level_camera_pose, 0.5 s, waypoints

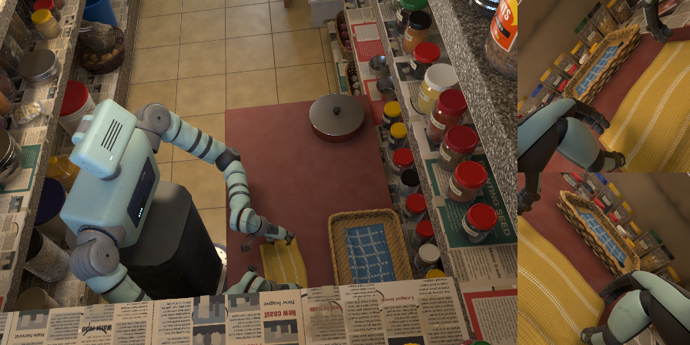R -53 1426 408, 5 100 -2, 99 -4 12, 46, tips 13 11 104, 18 71 105, 4 69 105. L -81 1426 592, 4 100 2, -100 4 0, 38, tips 13 -14 105, 18 -65 106, 4 -65 105. Base. Camera 2270, -9 85 52, 99 11 0
R487856352505600498599496512046t500500500i500500500m500500500 L480857398504600502400504500038t500500500i500500500m500500500 B500500500

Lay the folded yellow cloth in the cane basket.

R471855348510600501599490513045t500499500i500497500m500499500 L465856398510600500400510501044t500504500i500498500m500497500
